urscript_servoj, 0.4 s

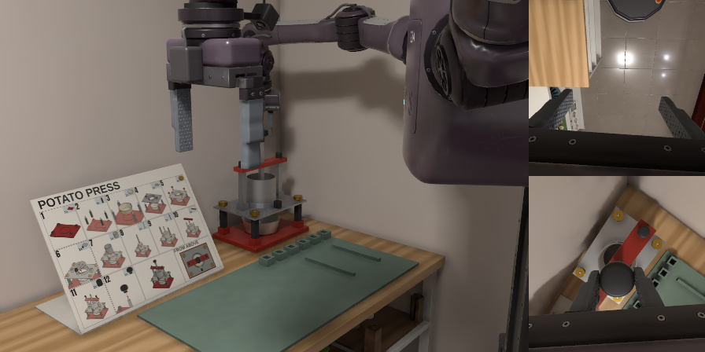R joints 106 65 -116 44 -80 1 -27, 474 -690 322, 2 -24 -97, -100 -9 0, 42. L joints 167 51 -144 123 -81 41 -165, 377 278 482, 0 0 -100, -78 62 0, 110. Torso joints 928. Base. Camera 232 876 615, 14 -96 -26, -99 -14 -1
servoj([1.8500, 1.1341, -2.0271, 0.7597, -1.3995, 0.0101, -0.4717]) # right
rq_move(157) # right
servoj([2.9142, 0.8909, -2.5104, 2.1503, -1.4155, 0.7144, -2.8763]) # left
rq_move(0) # left
set_torso([0.928])
set_base([0.000, 0.000, 0.0000])

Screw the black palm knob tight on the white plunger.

servoj([1.7326, 0.9464, -2.0233, 0.4438, -1.4698, 0.0930, -0.1918]) # right
rq_move(169) # right
servoj([2.9107, 0.8929, -2.5102, 2.1553, -1.4112, 0.7096, -2.8702]) # left
set_torso([0.930])
set_base([0.000, 0.000, 0.0002])
